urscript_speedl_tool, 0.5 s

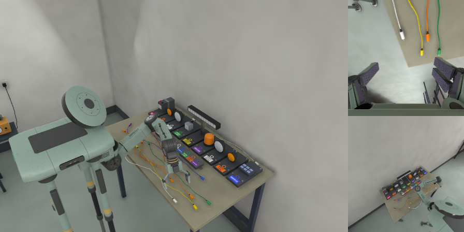R 2 1144 1040, 15 94 -30, 94 -4 35, 120. Base. Camera 1301, -1 55 84, 100 1 0

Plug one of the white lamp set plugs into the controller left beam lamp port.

speedl(in_tool([0.052, -0.019, 0.021, 0.01, 0.48, -0.38]), a=5)
rq_move(0)
set_base([0.000, 0.000, 0.000])
